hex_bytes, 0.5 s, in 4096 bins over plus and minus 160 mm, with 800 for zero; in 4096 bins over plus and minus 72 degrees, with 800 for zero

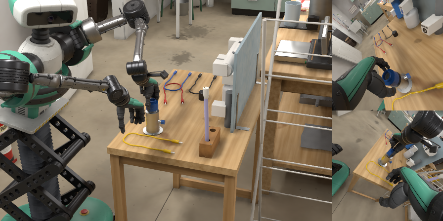R -150 842 1504, 0 100 -1, 44 1 90, 59, tips 15 10 124, 21 84 125, 4 84 125, -12 85 122, -27 84 111. L -73 870 1731, 1 100 0, -29 0 -96, 61, tips 15 -9 124, 24 -84 125, 6 -85 125, -10 -40 66, -21 -39 59. Base. Camera 1760, -1 46 89, 100 2 0

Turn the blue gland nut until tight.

8008008008008008006218008008008008008008008008008008008008008008008047F980C80080081C8CD80877E8008008878007FC88C801800800800800800800800800800
